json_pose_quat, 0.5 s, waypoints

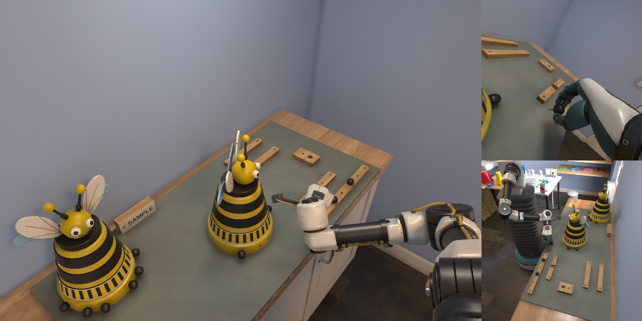R 297 -628 100, 8 -35 -93, -7 -94 34, 18, tips 15 30 124, 24 63 125, 6 64 125, -10 42 56, -22 42 51. Base. Camera 221 181 928, 28 -72 -63, -94 -35 -1
{"arm": {"position": [0.297, -0.628, 0.100], "rotation": [0.175, 0.983, -0.029, 0.048], "gripper": 0.018, "thumb": [0.015, 0.030, 0.124], "index": [0.024, 0.063, 0.125], "middle": [0.006, 0.064, 0.125], "ring": [-0.010, 0.042, 0.056], "little": [-0.022, 0.042, 0.051]}, "base": [0.000, 0.000, 0.000]}

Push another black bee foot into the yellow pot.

{"arm": {"position": [0.323, -0.531, 0.069], "rotation": [0.089, 0.939, -0.212, 0.254], "gripper": 0.004, "thumb": [0.016, 0.041, 0.121], "index": [0.023, 0.056, 0.124], "middle": [0.006, 0.059, 0.123], "ring": [-0.010, 0.042, 0.057]}}
